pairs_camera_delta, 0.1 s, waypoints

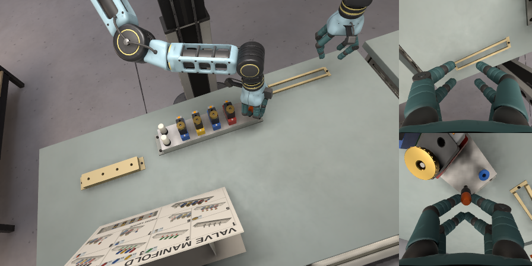R 184 -73 765, 26 48 84, 47 -82 32, 12, tips 19 -13 131, 19 15 131, -19 4 128, -19 -7 129. L 405 -252 721, 14 43 89, -98 -9 19, 35, tips 18 26 131, 19 -26 131, -19 -26 131, -19 26 131. Base. Camera 763, -14 -43 -89

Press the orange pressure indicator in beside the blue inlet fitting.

R: position x=+0 y=+0 z=+0 rotation rx=-0.2 ry=-0.1 rz=+0.0 grip=-11 thumb thumb_x=+0 thumb_y=+12 thumb_z=-5 index index_x=-1 index_y=-22 index_z=-10 middle middle_x=+0 middle_y=-11 middle_z=-6 ring ring_x=+0 ring_y=+12 ring_z=-6 | L: position x=+0 y=+0 z=+0 rotation rx=+0.0 ry=+0.2 rz=+0.1 grip=+1 thumb thumb_x=+0 thumb_y=+0 thumb_z=+0 index index_x=+0 index_y=-1 index_z=+0 middle middle_x=+0 middle_y=+0 middle_z=+0 ring ring_x=+0 ring_y=+0 ring_z=+0 | base forward=+0 left=+0 turn_left=+0.0
